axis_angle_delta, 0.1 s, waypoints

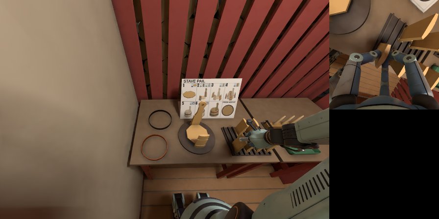R 314 -239 132, 39 2 -92, 1 -100 -1, 9, tips 0 -16 146, 8 8 143, -7 7 143. Base. Camera 51 209 700, 65 -1 -76, -2 -100 0

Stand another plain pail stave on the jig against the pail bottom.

position: -0.1 0.0 0.1; gripper: 0.0; thumb: 0.0 1.1 -0.5; index: -0.1 -0.6 -0.1; middle: 0.3 -0.7 -0.2
base: -0.1 0.0 0.0
